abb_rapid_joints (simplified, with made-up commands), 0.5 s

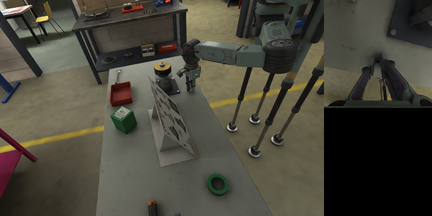R joints -56 95 97 126 91 81 -72, 613 -42 19, 0 0 -100, 5 -100 0, 14. Torso joints 618. Base. Camera 984 651 638, -18 -70 -69, -93 35 -11
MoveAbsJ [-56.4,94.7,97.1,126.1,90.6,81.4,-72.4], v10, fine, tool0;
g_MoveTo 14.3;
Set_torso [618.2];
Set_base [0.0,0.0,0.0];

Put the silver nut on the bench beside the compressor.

MoveAbsJ [-56.4,94.8,97.0,126.1,90.4,81.4,-72.5], v10, fine, tool0;
g_MoveTo 29.4;
